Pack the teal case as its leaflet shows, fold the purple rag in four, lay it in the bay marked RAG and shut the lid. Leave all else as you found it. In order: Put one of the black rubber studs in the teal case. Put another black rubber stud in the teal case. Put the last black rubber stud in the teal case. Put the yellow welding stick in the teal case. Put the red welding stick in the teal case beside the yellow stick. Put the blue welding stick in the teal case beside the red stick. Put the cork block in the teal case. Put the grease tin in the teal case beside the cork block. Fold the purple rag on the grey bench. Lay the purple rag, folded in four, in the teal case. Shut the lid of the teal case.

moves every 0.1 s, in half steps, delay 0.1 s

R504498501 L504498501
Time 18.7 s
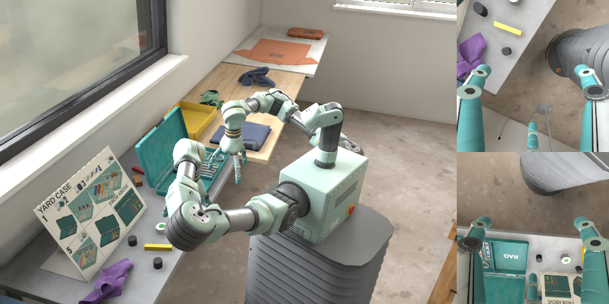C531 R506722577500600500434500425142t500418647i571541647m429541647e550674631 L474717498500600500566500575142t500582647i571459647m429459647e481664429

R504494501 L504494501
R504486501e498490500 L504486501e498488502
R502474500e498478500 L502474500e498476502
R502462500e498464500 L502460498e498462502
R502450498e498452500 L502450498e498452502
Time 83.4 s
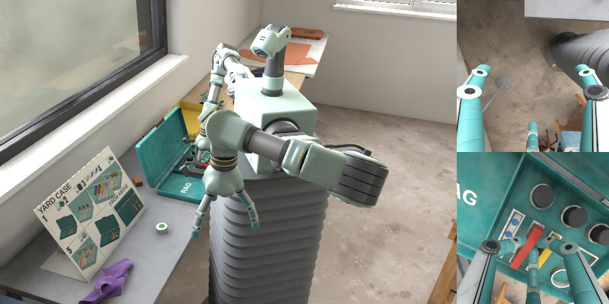C531 R473766655488599496528507596016t500480646i511508645m489508645e498644683 L498664438500600500473500596142t500582647i571459647m429459647e560611405

R506512501496500487500
R502514500494500479500
R498512500493500481500
R498506498496500487500
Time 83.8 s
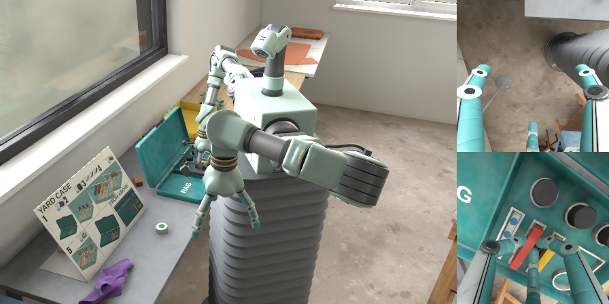C531 R473769655495600494529507596016t500480646i511508645m489508645e495646682 L498664438500600500473500596142t500582647i571459647m429459647e560611406

hold
hold
hold
R502498500
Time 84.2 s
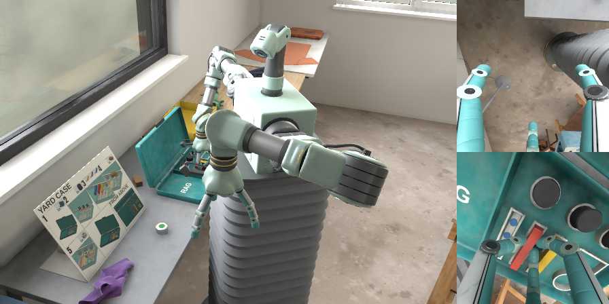C531 R473769655499600493529507595016t500480646i511508645m489508645e493647682 L498664438500600500473500596142t500582647i571459647m429459647e560611405

hold
hold
Rt500502499i499499499m501498499
Rt500501500i500500501m501500500
Rt500499500i502501500m499501500
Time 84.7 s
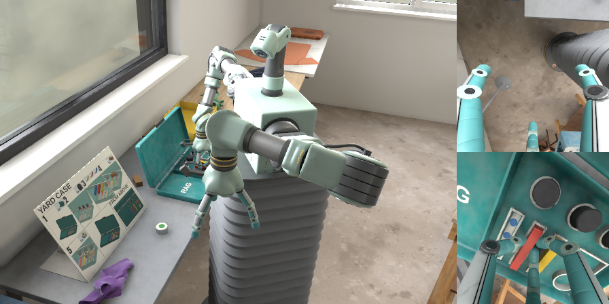C531 R473769655499600493529507595017t500479647i511508645m489509645e493647682 L498664438500600500473500596142t500582647i571459647m429459647e560611406

Rt500497500i503501500m497501500
Rt500496500i504502500m496502500
Rt500492500i509505501m490505501
Ri511506501m489505501
Rt500496500i512505501m490504501
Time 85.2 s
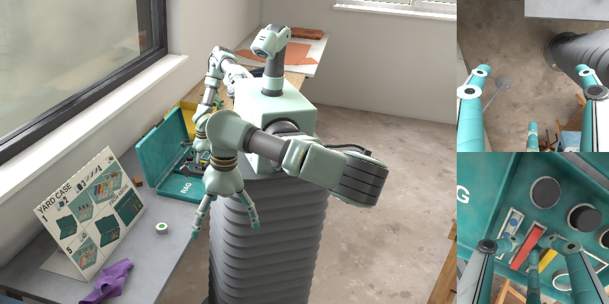C531 R473769655499600493529507595030t500472647i517511645m483512646e493647682 L498664438500600500473500596142t500582647i571459647m429459647e560611406

Ri510504502m493502501
Ri504501501
R502488498
R502470498i499500500
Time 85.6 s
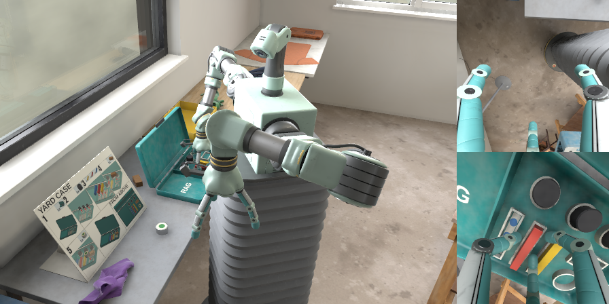C531 R473769655499600493529507595044t500470647i527515647m475514647e493647682 L498664438500600500473500596142t500582647i571459647m429459647e560611406

R499442496
R491416492496498501500
R475396481492496501500e550438505
R455382468486494502500
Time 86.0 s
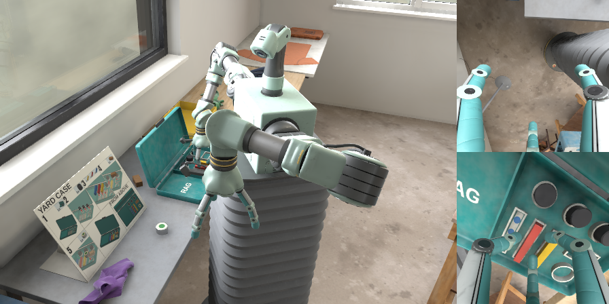C531 R472762655499600493529507595044t500470647i526515647m474515647e497642682 L498664438500600500473500596142t500582647i571459647m429459647e560611406

R437374455481490503500
R426374447479488504500
R418376443477486504500
R413382440477486506500
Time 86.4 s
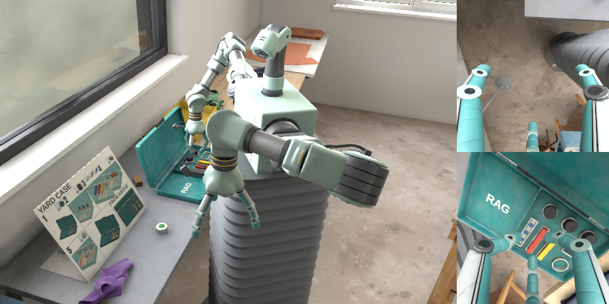C531 R463743649498599484524516596044t500470647i526515647m474515647e504632683 L498664438500600500473500596142t500582647i571459647m429459647e560611406

R409386440475484506500
R405390439474484508500
R401396438474482510500
R395402435476482512500
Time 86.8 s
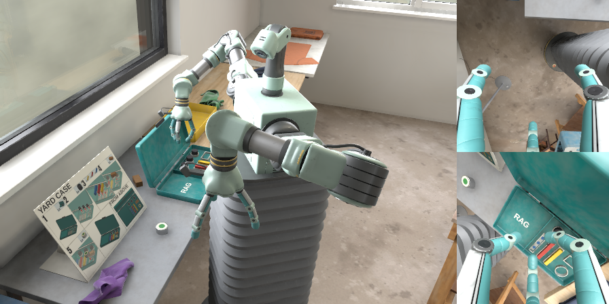C531 R448724639497596471516529594044t500470647i526515647m474515647e504631682 L498664438500600500473500596142t500582647i571459647m429459647e560611406

R389412436477480514500
R381424435479476519500
R375444436480472523500
R367466434485468528500
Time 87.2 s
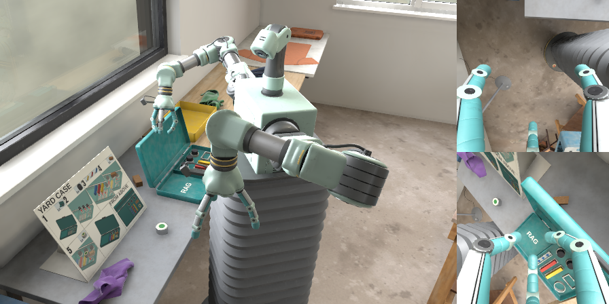C531 R430709628494591458502542591044t500470647i526515647m474515647e495638682 L498664438500600500473500596142t500582647i571459647m429459647e560611406

R365496438492464533500
R364522440499460538500e390582453
R370548443509456542500e392576443
R375570446517452544500e397570436
